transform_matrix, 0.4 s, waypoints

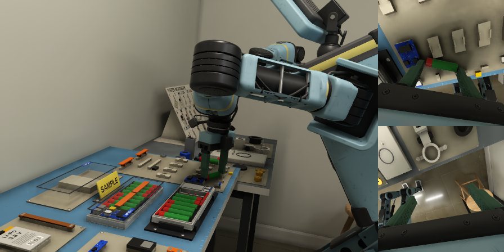R 305 -546 205, 0 0 -100, 0 -100 0, 110. L 390 192 26, 0 0 -100, -34 -94 0, 70. Base. Camera 80 1151 341, 38 -91 -18, -91 -40 9
right matrix: 1.000 -0.001 -0.001 0.305 -0.001 -1.000 0.000 -0.546 -0.001 0.000 -1.000 0.205; gripper: 0.110
left matrix: 0.940 -0.342 0.000 0.390 -0.342 -0.940 0.002 0.192 -0.001 -0.002 -1.000 0.026; gripper: 0.070
base: 0.000 0.000 0.000

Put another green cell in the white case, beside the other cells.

left matrix: 0.940 -0.340 0.002 0.390 -0.340 -0.940 -0.003 0.192 0.003 0.002 -1.000 0.026; gripper: 0.059
